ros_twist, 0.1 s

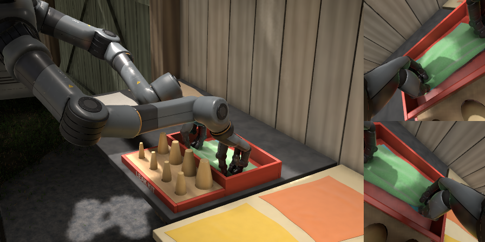R 609 -335 36, -13 -3 -99, 97 22 -14, 10, tips 17 32 123, 24 58 125, 6 60 124, -13 41 63. L 558 -144 33, -13 -1 -99, -96 -23 13, 11, tips 17 -35 123, 25 -64 124, 6 -60 124, -13 -41 63. Base. Camera 113 -1460 722, 27 87 -40, 95 -30 0

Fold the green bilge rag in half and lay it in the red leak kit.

right_twist: {linear: {x: 0.000, y: 0.000, z: 0.000}, angular: {x: 0.00, y: 0.00, z: 0.00}}
right_gripper: {position: 0.024}
right_thumb: {thumb_x: 0.000, thumb_y: 0.000, thumb_z: 0.000}
right_index: {index_x: -0.003, index_y: -0.010, index_z: -0.010}
right_middle: {middle_x: 0.000, middle_y: -0.010, middle_z: -0.005}
right_ring: {ring_x: 0.000, ring_y: 0.000, ring_z: 0.000}
left_twist: {linear: {x: 0.000, y: 0.000, z: 0.000}, angular: {x: 0.00, y: 0.00, z: 0.00}}
left_gripper: {position: 0.026}
left_thumb: {thumb_x: -0.004, thumb_y: -0.023, thumb_z: 0.002}
left_index: {index_x: 0.000, index_y: 0.000, index_z: 0.000}
left_middle: {middle_x: 0.000, middle_y: 0.000, middle_z: 0.000}
left_ring: {ring_x: 0.001, ring_y: 0.012, ring_z: -0.002}
cmd_vel: {linear: {x: 0.000, y: 0.000}, angular: {z: 0.00}}
